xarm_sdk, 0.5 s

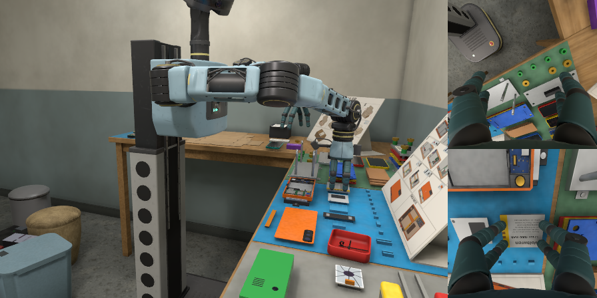R 508 25 27, 0 1 -100, 0 100 1, 50, tips 19 -33 131, 19 33 131, -19 33 131, -19 -33 131. L 331 370 154, 0 0 -100, 50 87 0, 112, tips 19 66 131, 19 -66 131, -19 -66 131, -19 66 131. Base. Camera 467 -937 321, -32 92 -21, 94 33 1
right.set_servo_cartesian([507.9, 25.2, 26.5, 179.7, 0.1, 179.8])
right.set_gripper_position(382)
right.move_thumb(18.6, -33.0, 131.0)
right.move_index(18.6, 33.5, 131.2)
right.move_middle(-18.6, 33.5, 131.2)
right.move_ring(-18.6, -33.0, 131.1)
left.set_servo_cartesian([331.1, 369.8, 153.9, -179.8, 0.0, 150.1])
left.set_gripper_position(850)
left.move_thumb(18.6, 66.1, 131.1)
left.move_index(18.6, -66.0, 131.1)
left.move_middle(-18.6, -66.0, 131.1)
left.move_ring(-18.6, 66.1, 131.1)
base.move(0.0, 0.0, 0.0)

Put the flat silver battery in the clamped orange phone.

right.set_servo_cartesian([467.3, 5.1, 56.2, 179.7, 0.1, 179.8])
right.set_gripper_position(268)
right.move_thumb(18.5, -26.9, 130.2)
right.move_index(18.6, 23.7, 129.4)
right.move_middle(-18.6, 23.8, 130.1)
right.move_ring(-18.6, -23.9, 130.1)
left.set_servo_cartesian([331.4, 370.0, 153.7, -179.9, 0.0, 150.1])
left.move_index(18.6, -66.1, 131.1)
left.move_middle(-18.6, -66.1, 131.0)
left.move_ring(-18.6, 66.1, 131.0)
